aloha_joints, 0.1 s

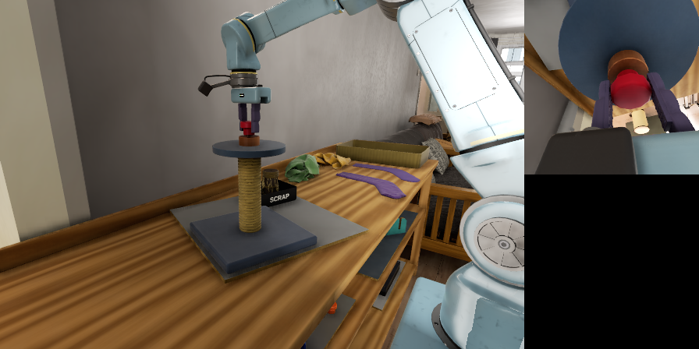R joints 21 25 26 83 -37 88 86, 577 -36 294, 0 0 -100, -96 28 0, 38. Torso joints 434. Camera 127 489 361, 58 -77 -26, -80 -60 0
[0.374, 0.441, 0.450, 1.450, -0.642, 1.541, 1.498, 0.53, 0.434]

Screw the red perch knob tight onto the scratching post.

[0.321, 0.425, 0.341, 1.463, -0.593, 1.532, 1.916, 0.40, 0.433]
